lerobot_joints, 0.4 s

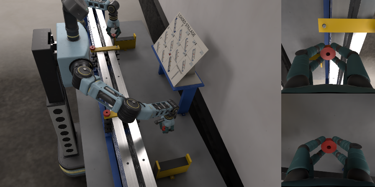R joints 75 50 -102 72 88 -64 -78, 527 -351 74, 1 0 -100, -19 98 -1, 15, tips 19 -14 131, 19 18 131, -19 16 131, -19 -13 131. L joints 62 100 -55 132 98 -92 34, 326 368 304, 0 0 -100, -100 -1 0, 13, tips 19 13 130, 19 -15 130, -19 -15 130, -19 15 130. Torso joints 734. Base. Camera 83 -1061 1265, 23 64 -74, 96 -25 8
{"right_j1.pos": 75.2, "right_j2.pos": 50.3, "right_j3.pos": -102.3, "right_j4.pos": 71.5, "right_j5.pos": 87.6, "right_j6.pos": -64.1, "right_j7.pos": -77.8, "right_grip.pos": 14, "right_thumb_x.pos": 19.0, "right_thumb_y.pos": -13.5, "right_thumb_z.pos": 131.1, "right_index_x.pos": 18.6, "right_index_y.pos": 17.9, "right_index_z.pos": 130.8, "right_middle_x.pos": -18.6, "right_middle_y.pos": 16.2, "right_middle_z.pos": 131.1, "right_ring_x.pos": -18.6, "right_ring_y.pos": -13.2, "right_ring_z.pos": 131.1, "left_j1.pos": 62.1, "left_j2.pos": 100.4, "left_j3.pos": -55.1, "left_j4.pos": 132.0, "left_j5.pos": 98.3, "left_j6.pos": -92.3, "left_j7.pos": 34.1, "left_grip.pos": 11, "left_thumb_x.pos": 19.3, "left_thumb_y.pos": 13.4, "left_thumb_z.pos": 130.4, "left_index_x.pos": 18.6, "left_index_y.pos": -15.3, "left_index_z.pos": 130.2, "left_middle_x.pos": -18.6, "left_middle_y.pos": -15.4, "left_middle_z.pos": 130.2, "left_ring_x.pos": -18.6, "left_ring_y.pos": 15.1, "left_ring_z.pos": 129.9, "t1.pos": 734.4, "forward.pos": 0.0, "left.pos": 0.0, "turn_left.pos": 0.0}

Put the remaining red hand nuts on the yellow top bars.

{"right_j1.pos": 83.9, "right_j2.pos": 60.1, "right_j3.pos": -102.6, "right_j4.pos": 93.1, "right_j5.pos": 85.9, "right_j6.pos": -72.1, "right_j7.pos": -98.2, "right_grip.pos": 0, "right_thumb_x.pos": 18.8, "right_thumb_y.pos": 0.5, "right_thumb_z.pos": 125.1, "right_index_x.pos": 18.6, "right_index_y.pos": -2.3, "right_index_z.pos": 122.8, "right_middle_x.pos": -18.6, "right_middle_y.pos": -5.0, "right_middle_z.pos": 122.1, "right_ring_x.pos": -18.6, "right_ring_y.pos": 4.8, "right_ring_z.pos": 122.1, "left_j1.pos": 62.0, "left_j2.pos": 100.3, "left_j3.pos": -55.2, "left_j4.pos": 132.0, "left_j5.pos": 98.1, "left_j6.pos": -92.1, "left_j7.pos": 34.1, "left_grip.pos": 0, "left_thumb_x.pos": 18.2, "left_thumb_y.pos": 7.6, "left_thumb_z.pos": 128.4, "left_index_x.pos": 22.6, "left_index_y.pos": -3.3, "left_index_z.pos": 125.2, "left_middle_x.pos": -14.6, "left_middle_y.pos": -5.3, "left_middle_z.pos": 126.8, "left_ring_x.pos": -14.6, "left_ring_y.pos": 2.2, "left_ring_z.pos": 124.0, "t1.pos": 735.6, "forward.pos": -0.1, "left.pos": 0.0, "turn_left.pos": 0.0}
